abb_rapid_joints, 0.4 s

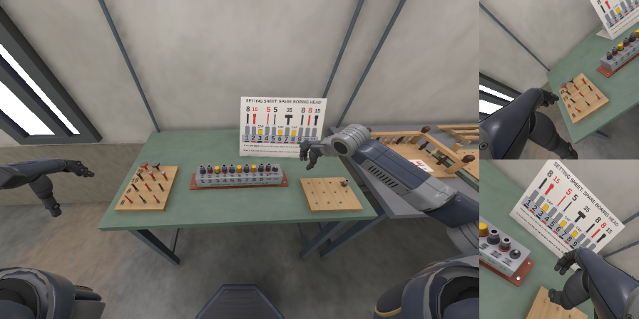R joints 61 77 -84 96 58 -66 34, 557 -272 140, 0 1 -100, 100 4 0, 36, tips 15 21 124, 24 72 125, 7 72 125, -10 41 64, -21 39 59. L joints 92 62 -41 112 74 -106 -1, 349 438 255, 0 0 -100, -100 0 0, 96, tips 15 12 123, 21 -106 124, 4 -106 125, -13 -107 122, -28 -104 102. Torso joints 613. Base. Head 0 46. Camera 114 0 616, 70 0 -72, 0 -100 0
T_ROB_R: MoveAbsJ [60.8,77.1,-83.5,95.9,58.1,-65.8,34.1], vmax, fine, tool0;
T_ROB_R: g_MoveTo 36.0;
T_ROB_R: Set_thumb [14.8,21.0,124.3];
T_ROB_R: Set_index [23.6,72.4,125.0];
T_ROB_R: Set_middle [6.6,71.7,124.8];
T_ROB_R: Set_ring [-10.0,40.8,63.6];
T_ROB_R: Set_little [-21.3,39.0,58.6];
T_ROB_L: MoveAbsJ [92.4,62.3,-40.8,112.4,74.0,-105.9,-0.8], vmax, fine, tool0;
T_ROB_L: g_MoveTo 96.0;
T_ROB_L: Set_thumb [15.0,12.0,123.1];
T_ROB_L: Set_index [21.1,-105.7,124.2];
T_ROB_L: Set_middle [4.0,-106.2,125.3];
T_ROB_L: Set_ring [-12.6,-106.9,121.5];
T_ROB_L: Set_little [-28.1,-104.4,102.2];
Set_torso [612.9];
Set_base [0.0,0.0,0.0];
Set_head [-0.2,45.7];

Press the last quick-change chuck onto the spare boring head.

T_ROB_R: MoveAbsJ [72.0,76.2,-82.3,91.1,66.6,-62.0,16.6], vmax, fine, tool0;
T_ROB_R: g_MoveTo 35.8;
T_ROB_R: Set_thumb [15.0,20.7,124.3];
T_ROB_R: Set_index [23.6,72.5,124.9];
T_ROB_R: Set_middle [6.6,71.9,124.8];
T_ROB_R: Set_ring [-10.0,40.8,64.7];
T_ROB_R: Set_little [-21.1,39.4,59.1];
T_ROB_L: MoveAbsJ [92.4,62.1,-40.9,112.4,73.8,-105.8,-0.9], vmax, fine, tool0;
